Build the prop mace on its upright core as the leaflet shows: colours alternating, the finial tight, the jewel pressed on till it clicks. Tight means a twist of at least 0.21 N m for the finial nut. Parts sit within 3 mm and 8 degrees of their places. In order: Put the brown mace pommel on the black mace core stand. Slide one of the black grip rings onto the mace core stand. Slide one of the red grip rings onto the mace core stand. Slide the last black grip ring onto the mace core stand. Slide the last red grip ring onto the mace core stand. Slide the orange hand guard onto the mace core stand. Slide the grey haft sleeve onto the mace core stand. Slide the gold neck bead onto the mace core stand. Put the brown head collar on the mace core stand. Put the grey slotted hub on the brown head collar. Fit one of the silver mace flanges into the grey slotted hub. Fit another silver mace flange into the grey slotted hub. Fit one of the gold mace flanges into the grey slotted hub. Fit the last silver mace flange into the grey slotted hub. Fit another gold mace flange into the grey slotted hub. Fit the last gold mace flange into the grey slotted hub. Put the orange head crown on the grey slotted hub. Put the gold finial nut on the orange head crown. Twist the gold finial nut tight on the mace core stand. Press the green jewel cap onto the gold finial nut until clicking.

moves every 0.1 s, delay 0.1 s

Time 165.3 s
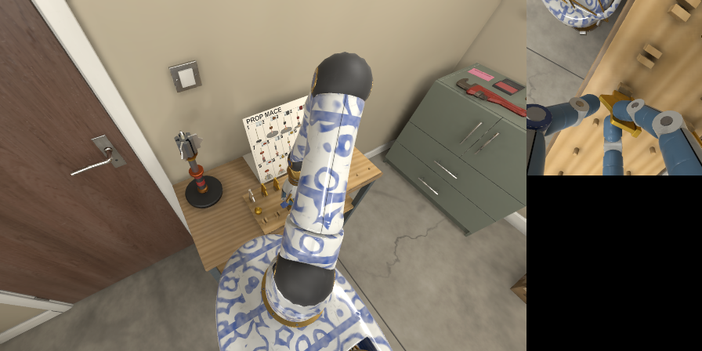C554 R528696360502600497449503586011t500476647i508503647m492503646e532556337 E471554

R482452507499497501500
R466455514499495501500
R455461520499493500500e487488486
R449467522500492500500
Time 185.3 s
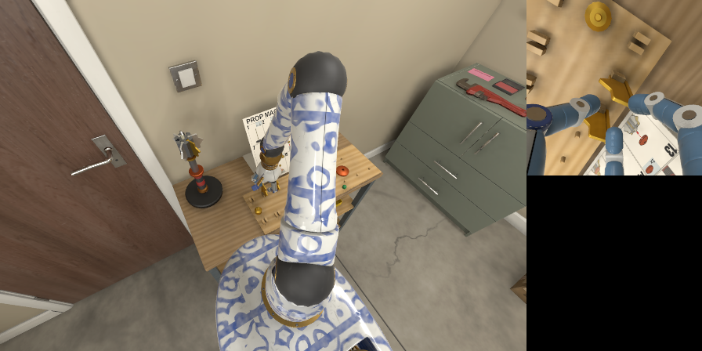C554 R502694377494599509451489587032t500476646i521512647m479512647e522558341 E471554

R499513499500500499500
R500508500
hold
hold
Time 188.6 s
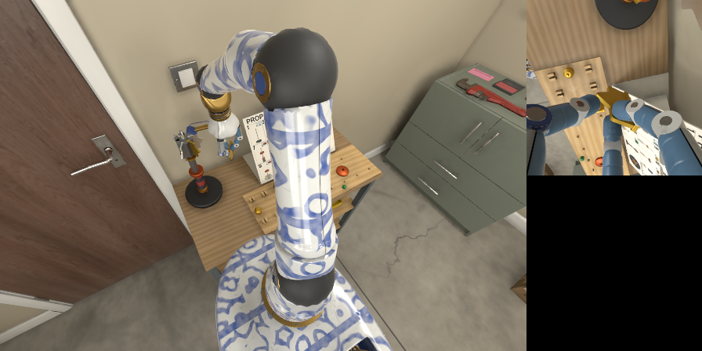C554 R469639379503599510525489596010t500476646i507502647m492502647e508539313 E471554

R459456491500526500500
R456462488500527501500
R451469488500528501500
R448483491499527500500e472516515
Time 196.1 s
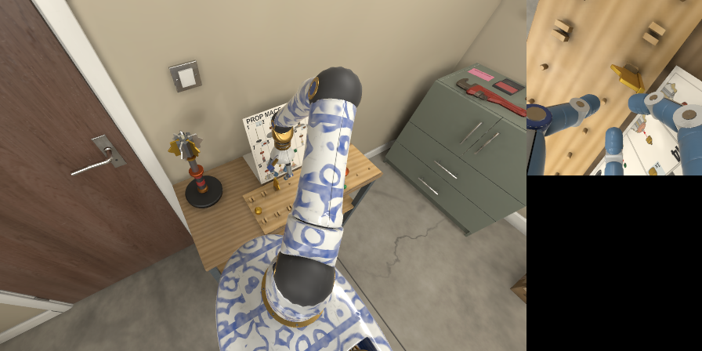C554 R518691389506599489450512586032t500476646i521512647m479512646e533568346 E471554

R489512486
R493513489500501500500
R496514494
R499513498
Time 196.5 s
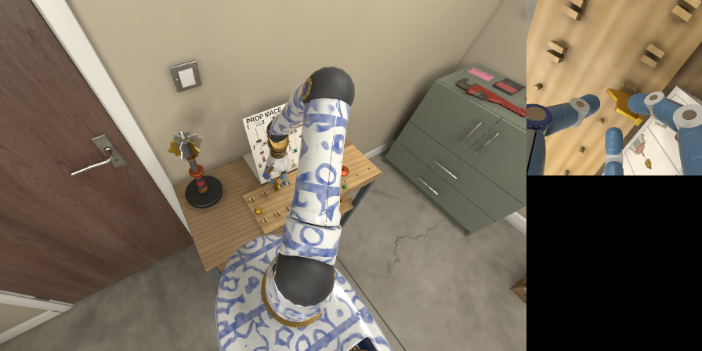C554 R514697384506599489451512586032t500476646i521512647m479512646e530568347 E471554

R500508500
hold
R500500500
hold
Ri491495500m509495500
Ri491495501m509495501
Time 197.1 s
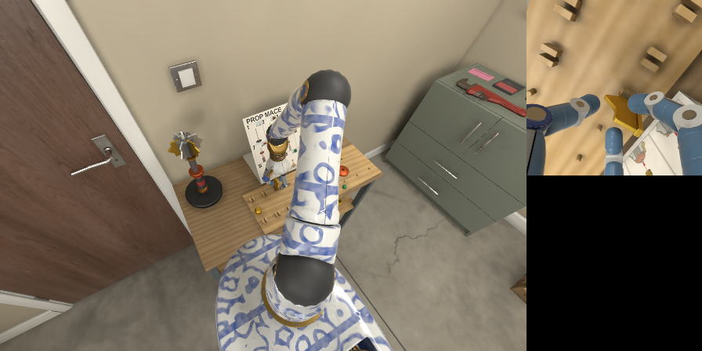C554 R514700384506599489451512586032t500476646i521512647m479512646e530570349 E471554

Ri490495500m509495501
Ri490494498m510494498
Ri492496498
Rm506497498
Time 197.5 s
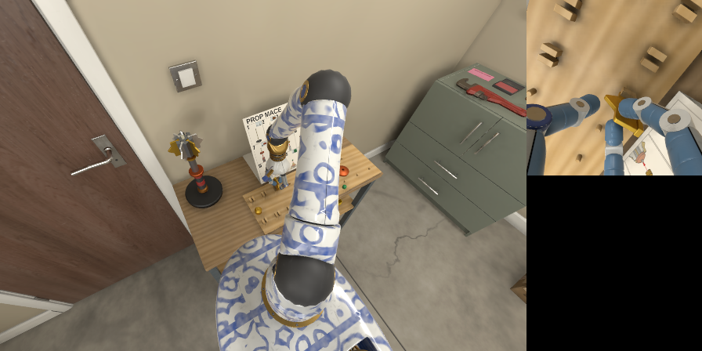C554 R514700384506599489451512586017t500476646i511506647m489506647e530570349 E471554

Ri494498498m507497498
Ri491497496m510497496
Ri488497495m513496495
Ri485497493m515496493
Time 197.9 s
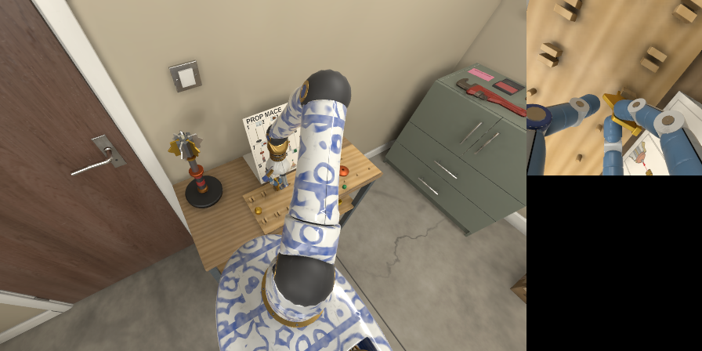C554 R514700384506599489451512586012t500476646i509503647m492503647e530570349 E471554

Ri483497492m517497491
Ri481498490m519497489
hold
R500498500
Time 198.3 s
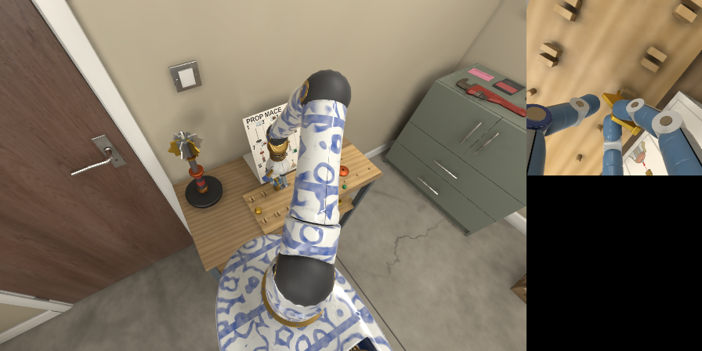C554 R514700384506599489451512586011t500476646i508502647m492502647e530570349 E471554

R500489500
R500478500
R500466500
R498456500500498500500e506475480
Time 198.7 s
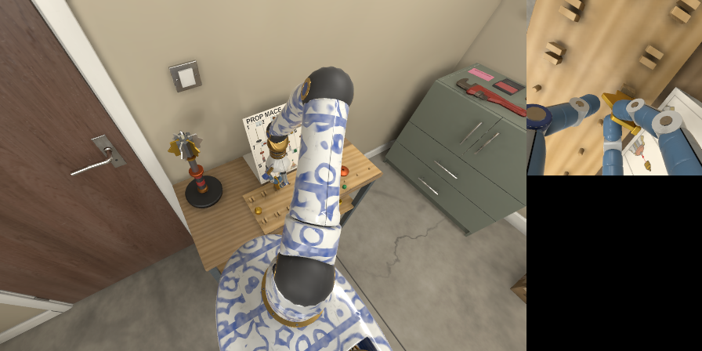C554 R514695384506599490451512586011t500476646i508502647m493502647e530567347 E471554

R490451503500491500500
R481452507499482500500
R471456512499473500500
R465460515499467500500
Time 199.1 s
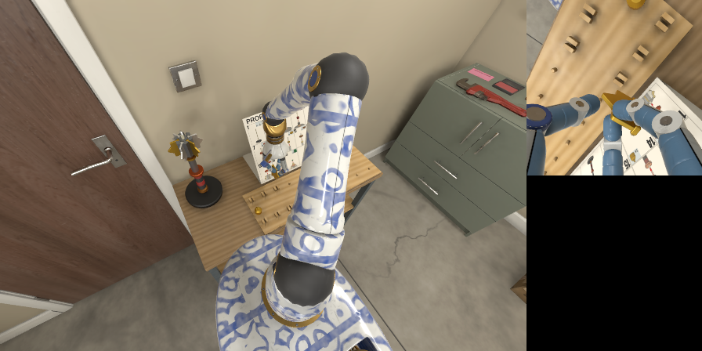C554 R510676385507599491440512579011t500476646i508502647m493502647e530557338 E471554

R463462515499464500500
R462462515500463500500
R463463515500464500500
R463463515500465500500
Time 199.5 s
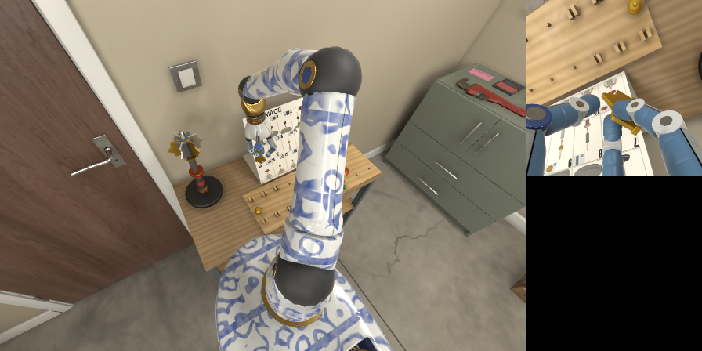C554 R495659392511599495409512539011t500476646i508502647m493502647e526554336 E471554

R463463515500465500500e491504505
R463463515500464500500
R463463514500464500500
R462463512500464500500
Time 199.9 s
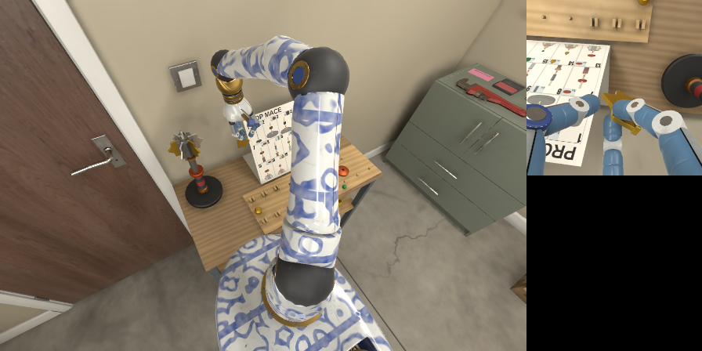C554 R479643398512599502402512488011t500476646i508502647m493502647e521555337 E471554

R461464509500465500500
R460465507500465500500
R459467503500464500500
R458469499500464500500
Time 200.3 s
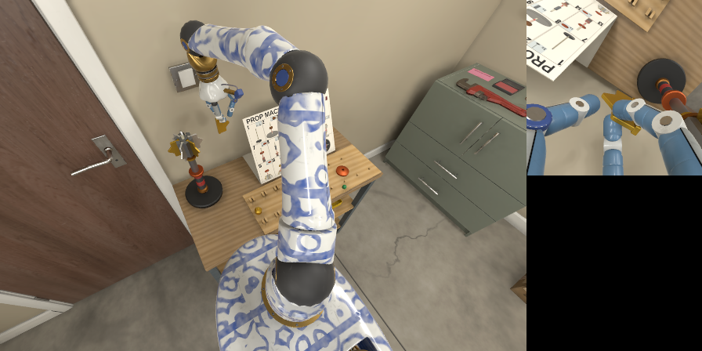C554 R463627402510599507421512440011t500476646i508502647m493502647e513558340 E471554

R457476494501465500500
R456483489501465501500
R456492484500466501500
R459498482500469500500e483508502
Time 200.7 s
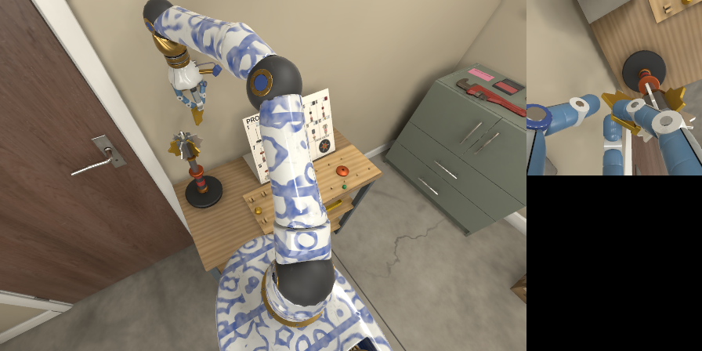C554 R444616400505599511462512408011t500476646i508502647m493502647e503560340 E471554

R468501486501476500500
R479502490500484500500
R490501494500492501500
hold
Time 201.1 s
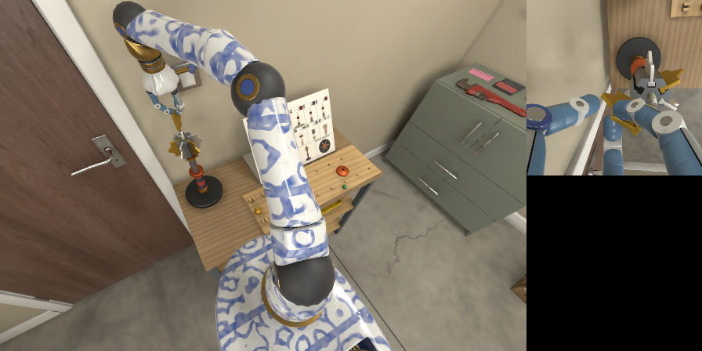C554 R430616393501599512498512401011t500476646i508502647m493502647e497563341 E471554

hold
hold
hold
R502500500
R505501500
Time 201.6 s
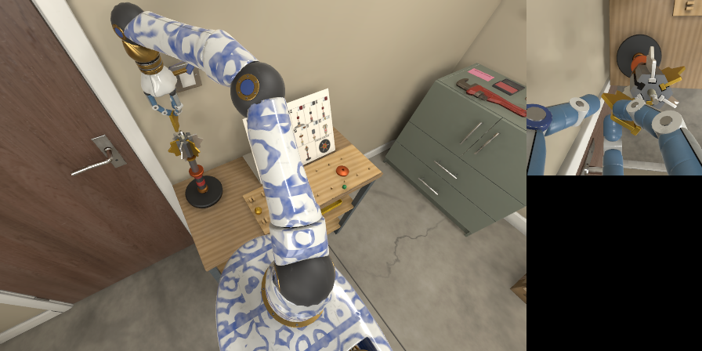C554 R429616393500599513500513401011t500476646i508502647m493502647e497563341 E471554

R506501500499500499500
R506501500
R505502500
R505502500
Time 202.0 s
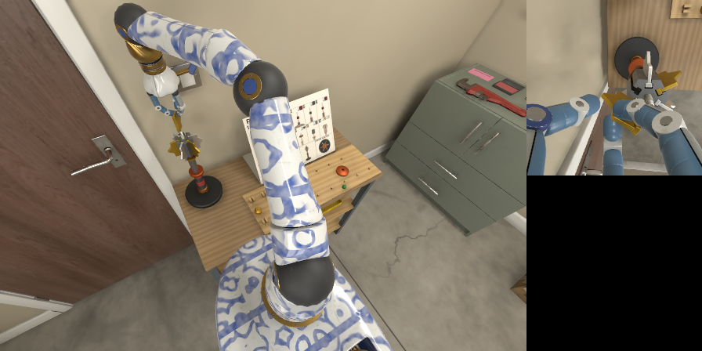C554 R432617393501599512500512401011t500476646i508502647m493502647e499562341 E471554

R506501500499499499500
R505502500
R503504500
R502505500
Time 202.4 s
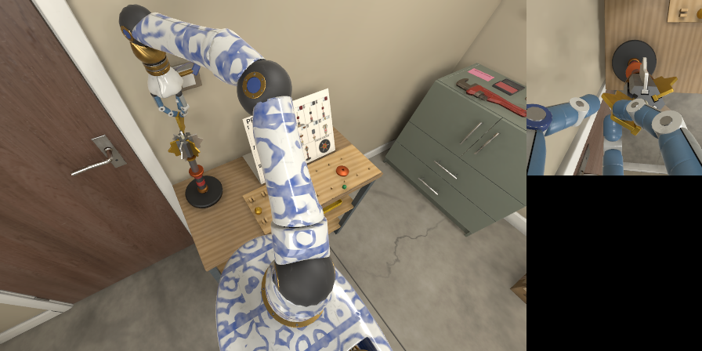C554 R434618393501599511501511401011t500476646i508502647m493502647e501562341 E471554

R501506500
R500506500
R500505500
R500503500
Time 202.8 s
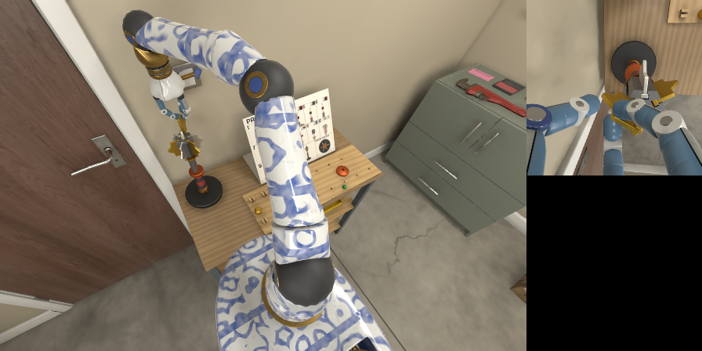C554 R434620393502599511501511401011t500476646i508502647m493502647e501562341 E471554

hold
hold
R501502500
R501511500
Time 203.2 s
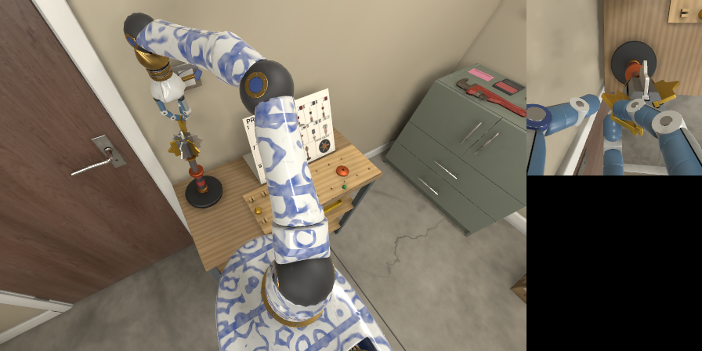C554 R434621393502599511501511401011t500476646i508502647m493502647e501562341 E471554

R500520500
R500526500
R500526500
R500521500
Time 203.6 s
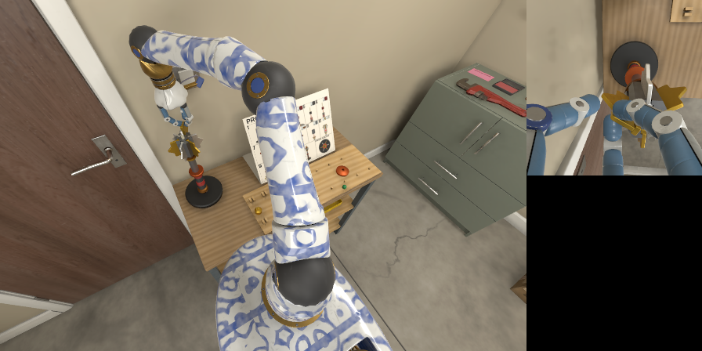C554 R434629393502599511501511401011t500476646i508502647m493502647e502564343 E471554

R500513500
R500506499
hold
R500500500
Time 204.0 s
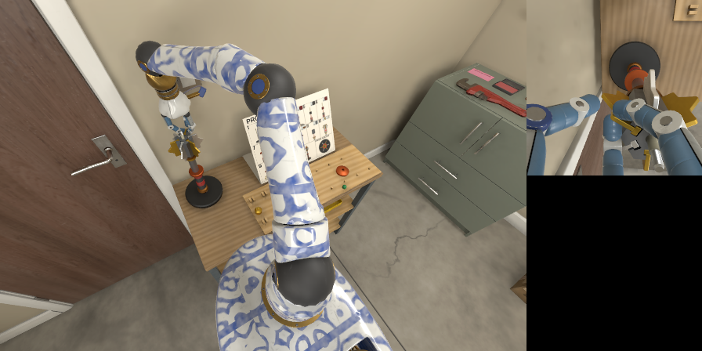C554 R434635393502599511501511401011t500476646i508502647m493502647e503565344 E471554

hold
Ri498501499m502501499
R500500501i499500500m501500500
Ri501500500m500500499
R500500502t500498500m500500499
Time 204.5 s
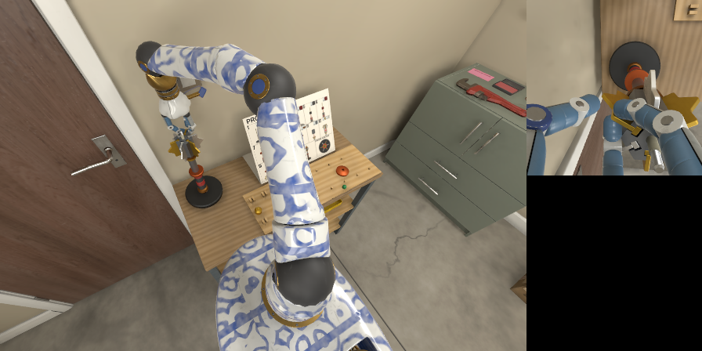C554 R434635393501599511501511401012t500476646i509503647m491503647e503565344 E471554

R500498502t500497500i501501499m499501499
R500491503t500496500i501501499m499501500
R501482502t500494500i506504499m494504500
R503471499t500490500i514510500m486510500
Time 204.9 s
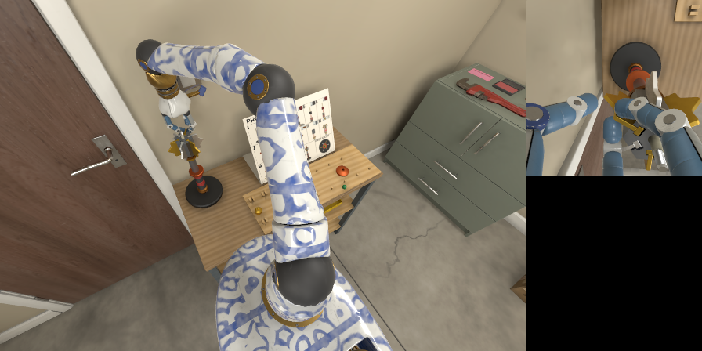C554 R434634394501599511501511401016t500473647i510504647m490504647e502565344 E471554

R509467497500502500500t500486500i519513500m481512500e506490493
R525480501500513500500t500483500i520513500m480513500e516489494
R541498508499526500500t500483500i518511500m481511500e524489495
R551513514499533500500t500485500i515509500m484510500e527492497
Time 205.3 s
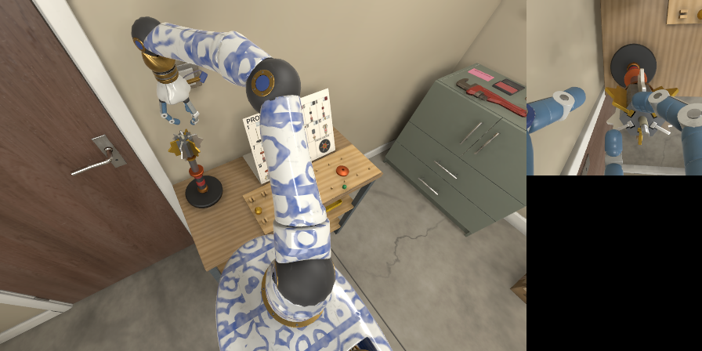C554 R439623394502599511493511401053t500458647i527515647m473515647e506561341 E471554

R554520516499536501500t500492500m490506500
R556524516499537501500t500498500
R555524515498537501500t500502500
R555525515498537500500t500504500
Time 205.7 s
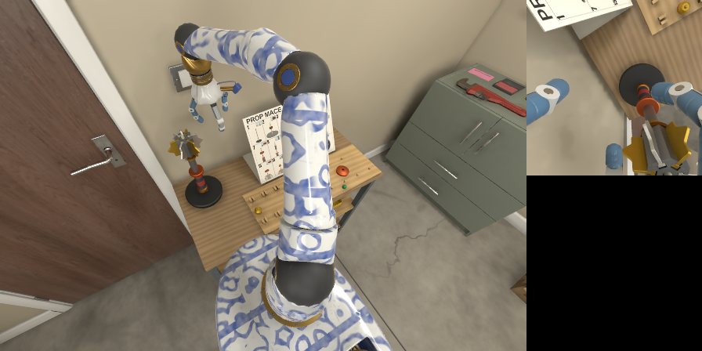C554 R462630400506600508445509417085t500445647i541524647m458524647e517558340 E471554

R555525514499536500500t500505500
R555527511500536501500
R554527508500536501500e523504501
R555529507500537501500
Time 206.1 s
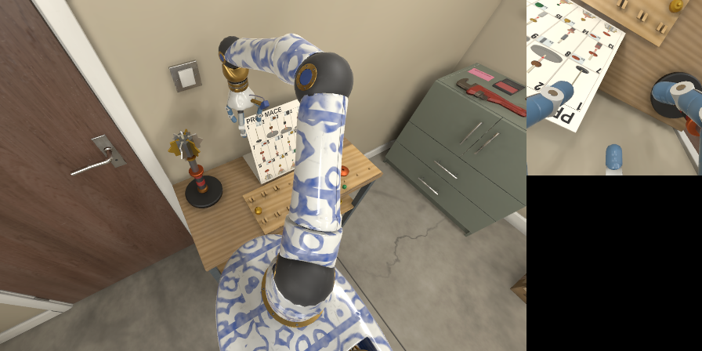C554 R486642406507600502409507459082t500450647i542524647m458524647e526558340 E471554

R555530505500537501500
R554531503500537501500
R554531502500536500500
R554532501500536500500
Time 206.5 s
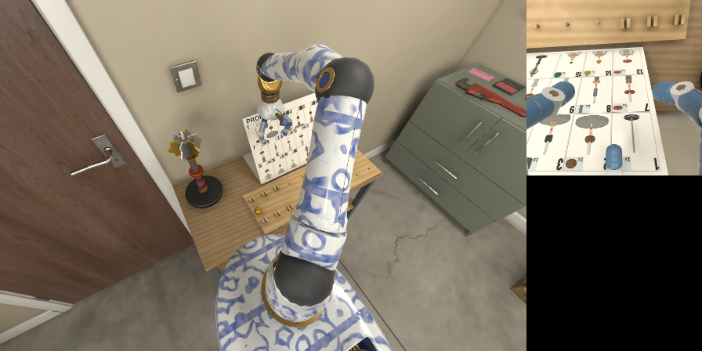C554 R509655409505600499401505513082t500450647i542524647m458524647e536561341 E471554

R554532500501537501500
R554532500501537501500
R554532500501537500500e522516504
R553532501501536500500
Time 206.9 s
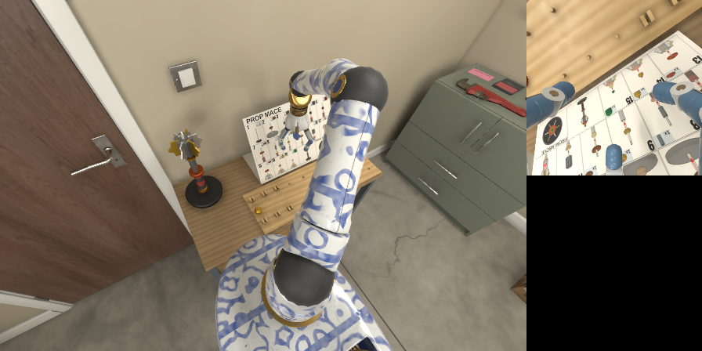C554 R532669410502600496423504563082t500450647i542524647m458524647e544566342 E471554

R553532501502536500500
R554532500502537500500
R554532500502537500500
R554532501502536500500
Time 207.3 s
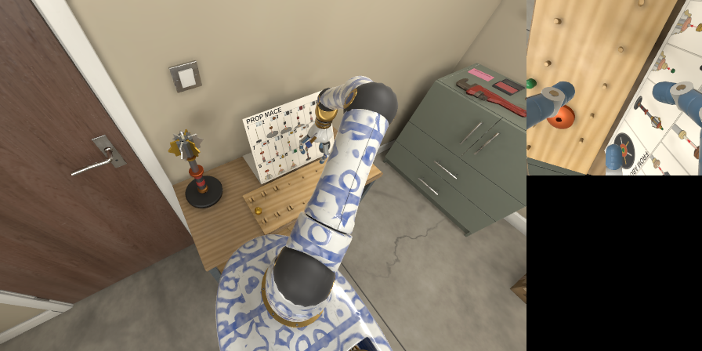C554 R555683410500600497467503594082t500451647i542524647m458524647e553575344 E471554

R554533501502536499500
R551531500501535499500
R548529500501533499500
R537522500502525499500
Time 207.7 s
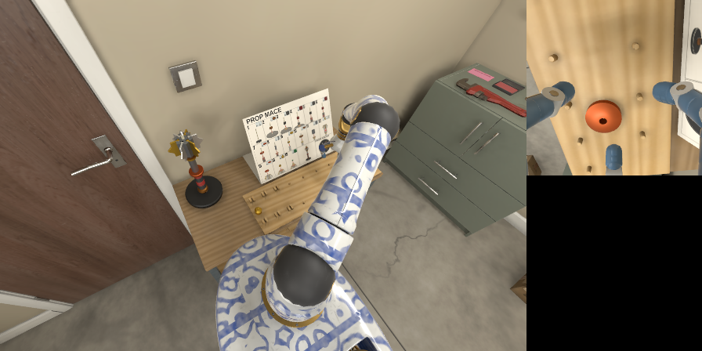C554 R578697411499600498521502598082t500451647i542524647m458524647e560589347 E471554

R525515500501517499500
R512507500501508499500
R503502500
hold
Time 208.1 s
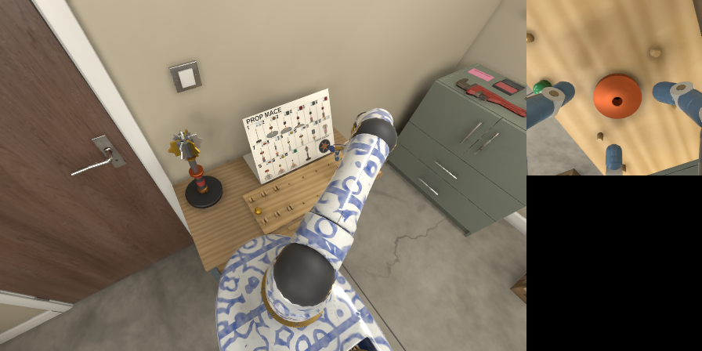C554 R589704411499600500547501588082t500451647i542524647m458524647e564598347 E471554

hold
R500500501500500500500
hold
R499505501t500505500i496498500m504498500
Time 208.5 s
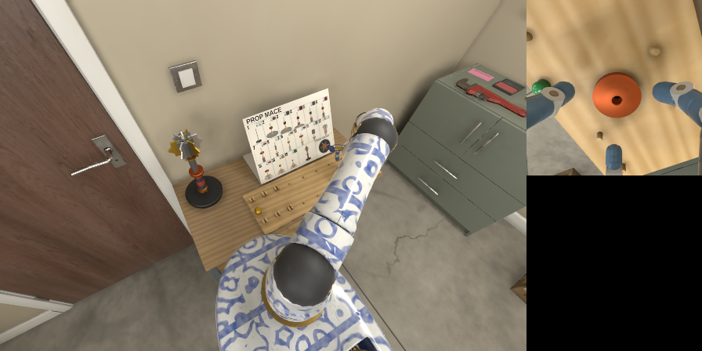C554 R590704411500600500547500588082t500451647i542524647m458524647e564598348 E471554

R499513502
R499519503t500505500i496498500m504498500
R499520502t500505500i496498500m505498500
R500515500t500505500i496498500m505498500
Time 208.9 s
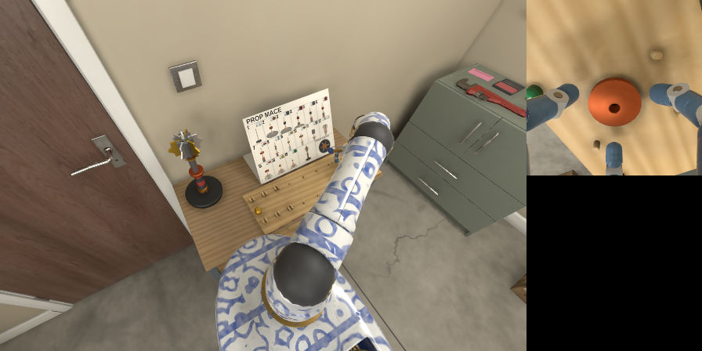C554 R589709412500600500547500588074t500455647i539522647m461522647e564602349 E471554

Rt500505500i496498500m505497500
Rt500505500i496498500m504497500
Rt500505500i496497500m504497500
Rt500505500i496497500m504497500
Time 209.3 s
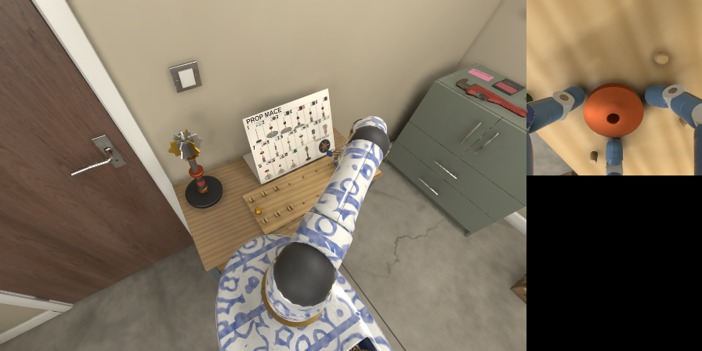C554 R590713412500600500547500588064t500461647i535520647m465520647e563605349 E471554

Rt500506500i496497500m505498500
Rt500506500i496498500m505498500
Rt500506500i495498500m505498500
Rt500503499i497498499m503498499
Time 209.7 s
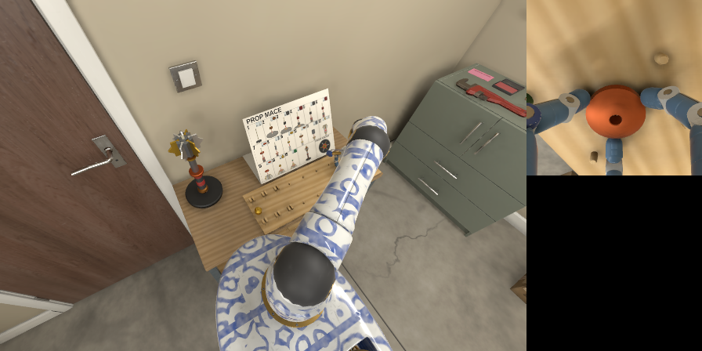C554 R590713412500600500547500588055t500467647i531518647m468519647e563605349 E471554

Rt500508497i491494497m509494497
Rt500513495i484491494m516491494
Rt500514495i483490494m517490494
Ri483490494
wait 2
R500490500
R499477500
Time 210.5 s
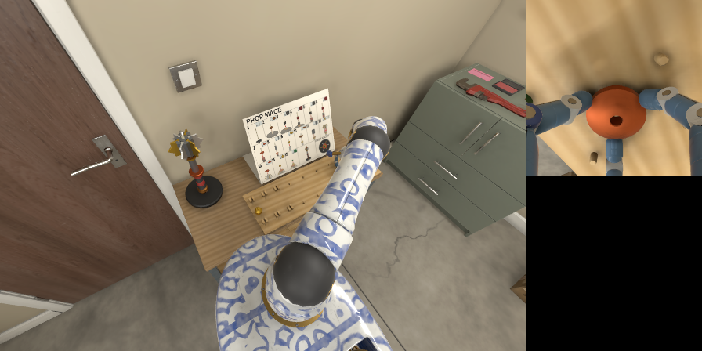C554 R589713412500600500547500588052t500468646i530517646m470518646e563605349 E471554

R493461500
R485453499500499500500e495459492
R469453499500497500500
R454459498499495500500
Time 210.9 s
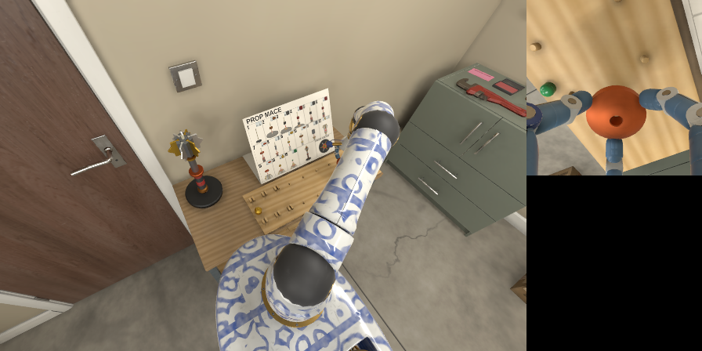C554 R585696412500600501546499589052t500468646i530517646m469518646e562592347 E471554

R446462498499495500500
R444463497499495501500
R445463497499495501500
R445463497499495500500
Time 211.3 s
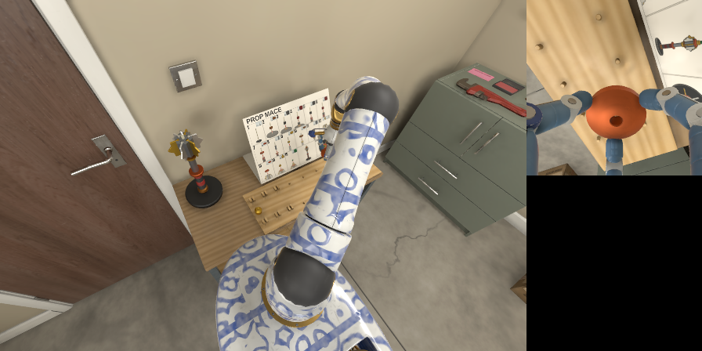C554 R562680410500600501539499592052t500468646i530517646m470518646e552573344 E471554

R445464497499495500500
R445464497499495501500
R446464498499495501500
R445463497499495501500e479481489
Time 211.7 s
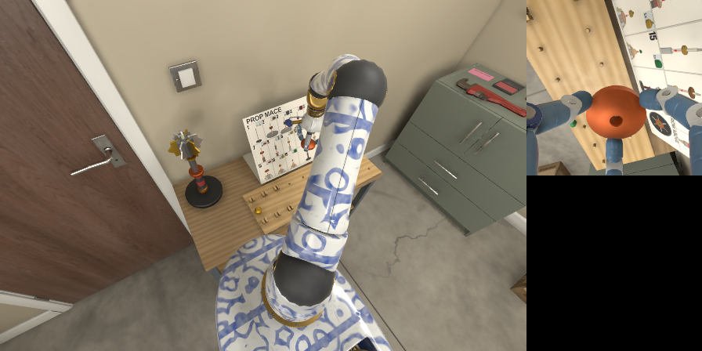C554 R539664409500600500532499595052t500468646i530517646m470518646e540561339 E471554

R446463497500495501500
R446464496500495500500
R445466495499495500500
R445466493499495500500
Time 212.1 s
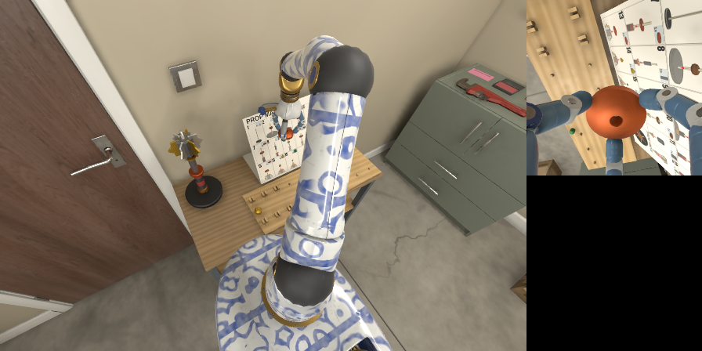C554 R516649407501600501525499597052t500468646i530517646m470518646e530553334 E471554

R444467490500494501500
R444469487500494501500
R445471485499495500500
R444472483499495500500
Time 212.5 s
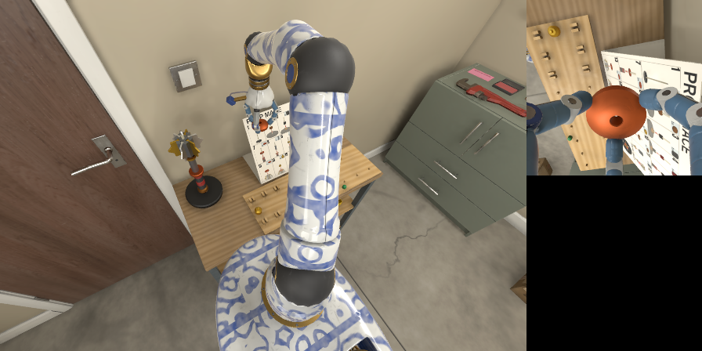C554 R493635402500600501517499598052t500468646i530517646m470518646e520548329 E471554

R445474481499495501500
R445475479500496501500e484497493
R443477479500495500500e482499496
R443480481500495500500
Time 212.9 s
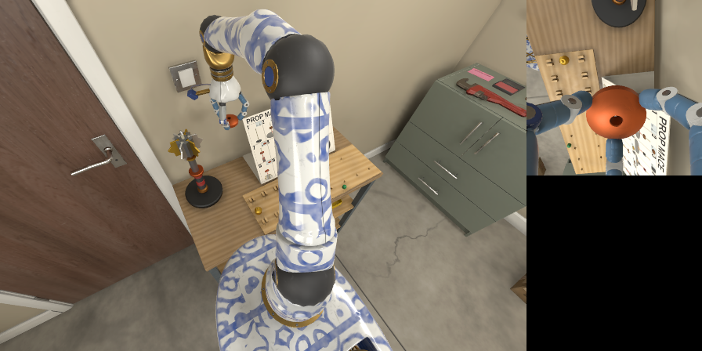C554 R468624393500600501511499599052t500468646i530517646m470518646e512545325 E471554

R443487484499495500500
R446494486499496501500
R456498491500497501500
R470500494500497501500
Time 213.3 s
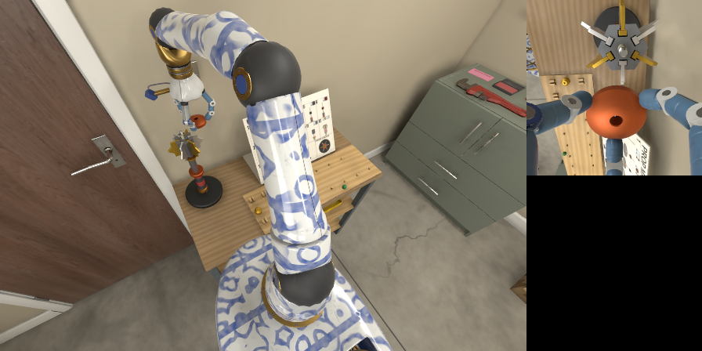C554 R445619386500600500504500600052t500468646i530517646m470518646e501548326 E471554

R486501497
R496500500
hold
hold
R492503495501500500500
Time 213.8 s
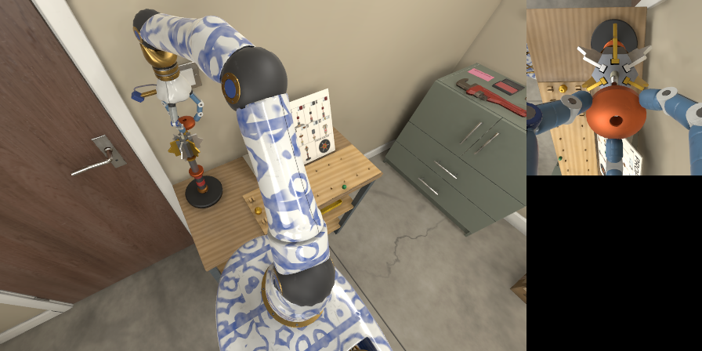C554 R439620385500600500502500600052t500468646i530517646m470518646e497550328 E471554

R486506491
R487509491501500500500
R494511496
R498512498
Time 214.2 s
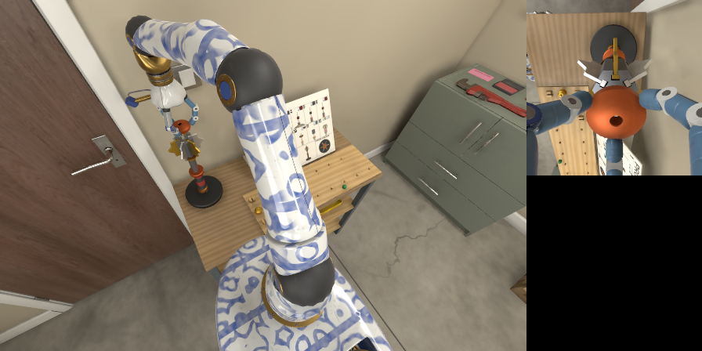C554 R435622383500600501502499600052t500468646i530517646m470518646e495551327 E471554

R499512499500499500500
R500510500500494500500
R501507500500489500500
R501505501500486500500
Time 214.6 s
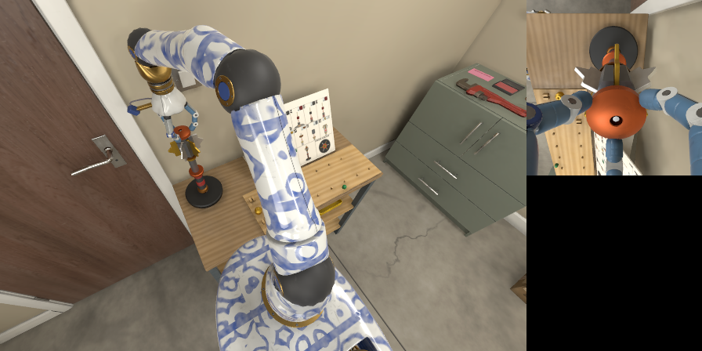C554 R435627382500600501498499600052t500468646i530517646m470518646e495551328 E471554

R501506500500486500500
R501508500500491500500
R500508500
R500505500
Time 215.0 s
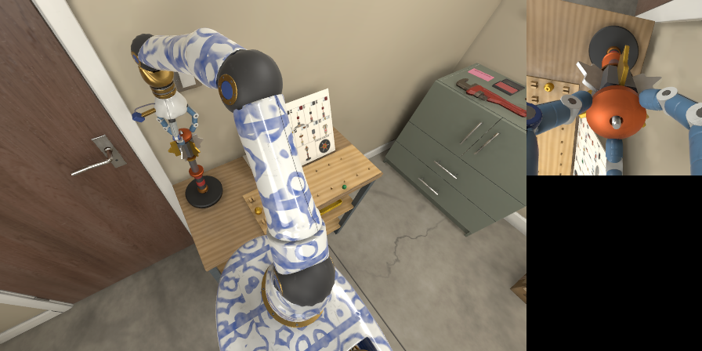C554 R435630382500600501480499598052t500468646i530517646m470518646e495552329 E471554

hold
hold
hold
hold
